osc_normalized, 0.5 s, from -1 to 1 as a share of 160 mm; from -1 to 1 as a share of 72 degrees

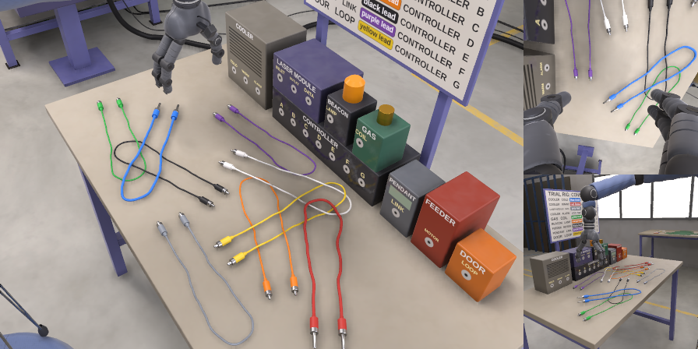R 763 -104 191, 1 9 -100, -99 10 0, 135, tips 0 -80 177, 15 78 179, -15 78 179. Base. Camera 93 -925 874, 53 47 -70, 66 -75 0

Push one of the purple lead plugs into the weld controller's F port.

[0.354, -0.092, -0.415, -0.003, -0.021, 0.001, -0.32, 0.000, 0.073, 0.000, 0.000, -0.126, -0.001, 0.000, -0.126, -0.001, 0.000, 0.000, 0.000]
